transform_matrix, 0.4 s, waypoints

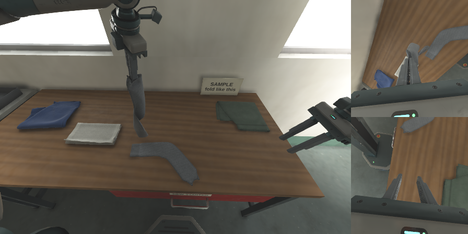R 420 -417 1020, 0 42 -91, 100 0 0, 46. L 594 181 1199, 24 20 -95, -72 -61 -31, 3. Base. Head 2 46. Camera 135 1 1448, 69 3 -72, 4 -100 0
right matrix: 0.004 1.000 -0.001 0.420 0.907 -0.004 0.422 -0.417 0.422 -0.002 -0.907 1.020; gripper: 0.046
left matrix: 0.644 -0.725 0.244 0.594 -0.765 -0.613 0.199 0.181 0.005 -0.315 -0.949 1.199; gripper: 0.003
base: 0.000 0.000 0.000
head: 0.035 0.803

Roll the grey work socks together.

right matrix: 0.004 1.000 0.000 0.420 0.907 -0.004 0.421 -0.417 0.421 -0.002 -0.907 1.020
left matrix: 0.646 -0.725 0.239 0.575 -0.763 -0.613 0.202 0.218 0.000 -0.313 -0.950 1.205; gripper: 0.000
base: 0.001 0.000 0.001
head: 0.038 0.804
